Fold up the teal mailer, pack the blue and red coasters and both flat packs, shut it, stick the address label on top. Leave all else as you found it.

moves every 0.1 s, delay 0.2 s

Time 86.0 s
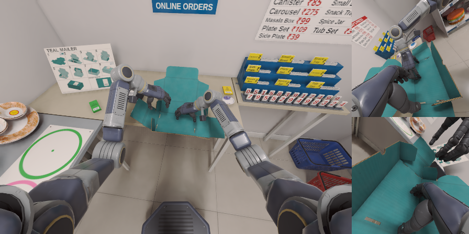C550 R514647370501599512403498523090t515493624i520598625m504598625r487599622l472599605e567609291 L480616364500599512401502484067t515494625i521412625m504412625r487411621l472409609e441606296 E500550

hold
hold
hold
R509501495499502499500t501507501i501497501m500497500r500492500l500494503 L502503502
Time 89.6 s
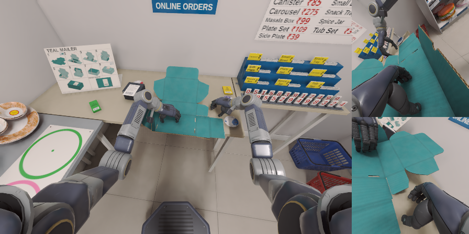C550 R562645383491599513444484581047t515516625i521578626m504578625r488578622l472580609e577613282 L490647366501599515400502493068t515496624i521413625m504413625r487411621l472409609e445613289 E500550

hold
R485500505498502498500
R472501508497503498500t500501500i500499500r500499500l500498500
R473501504501502500500t500506499i500496499m500499500 Lt500497501
R483501497505502503500t500504500i500496500m500497500r500496500l500497500
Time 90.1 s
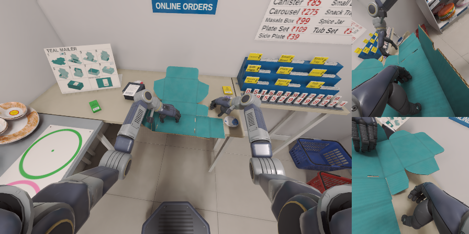C550 R562645384491599513445484582047t515516625i521578626m504578625r488578622l472580609e576612283 L490647366500599515400501493068t515496624i521413625m504413625r487411621l472409609e445613289 E500550

R492498491509501506500t500503500i500496500m500495500r500496500l500496500
R496495487511500507500t500505500m500499500
R495491485509500506500t501515497i500492498m500497499
R492487486506500504500t501520495i500489498m500495499r500496500l500496500
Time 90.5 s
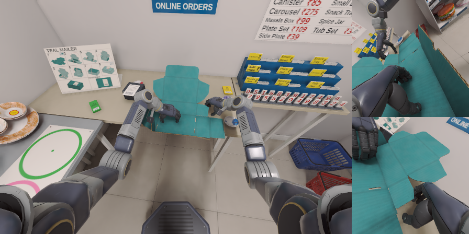C550 R552645384490598517448480583040t515520624i520574625m504576625r488575622l472578609e573616279 L490647366500599515400501493068t516496624i521413625m504413625r487411621l472409609e445613289 E500550

R488485488503499502500t502525492i500486497m500492498e499506487
R485486490502499501500t501516495i500489498m500493499r500493500l500494500
R481488493502500501500t503516494i500490497m500492499l500495500
R478490495502501501500t501505499i500495499r500493500l500493500
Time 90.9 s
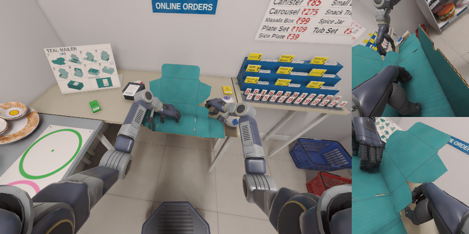C550 R548639378482594529450466580012t515539620i520562623m504569624r488571622l472572609e571622271 L490647366500599515400501493068t516496624i521414625m504413625r487411621l472409609e445613289 E500550

R476493497502503502500t500497502i500499500m500498500r500495500l500494500
R475496499503504502500t500499501i500497500m500499500
R475501503504505502500t501504499i500495499m500498500
R480503506504505502500t501508497i500493498m500496500
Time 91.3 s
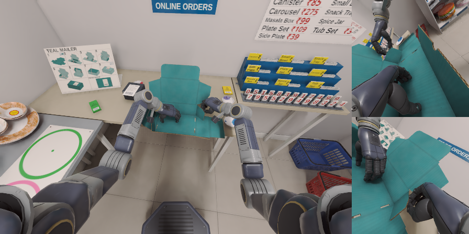C550 R540634375481592533453462580000t516547619i520557623m504562623r488563622l472564609e568624268 L490647366500599515400501493068t516496624i521414625m504413625r487411621l472409609e445613289 E500550

R490503504502503501500t502510496i500492498
Rm500497500
Rt499485506i501504502m500502502
R500501501i501505502 L500501501500500500500
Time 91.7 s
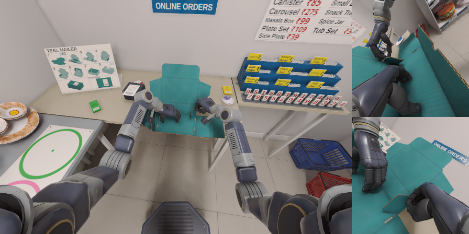C550 R532634377481590539459456580000t516548619i520556623m504558623r488562622l472563609e565625265 L490647366500599515400501493068t516496624i521413625m504413625r487411621l472409609e445613289 E500550

Ri501505501
Rt500495501i500505501
hold
hold
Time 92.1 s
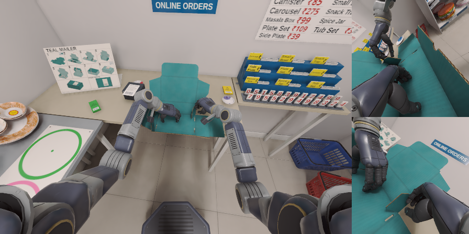C550 R532635376481590539459457580010t515534624i521560625m504560625r488562622l472563609e565625264 L490647366500599515400501493067t516495625i521413625m504413625r487411621l472409609e445613288 E500550

L499501498t499499500
Ri500501500 L499502498
R497500499501501500500i501500500 L498508498
R494500498501502501500t500503500i500498500m500498500r500497500l500497500 L497516496499500500500
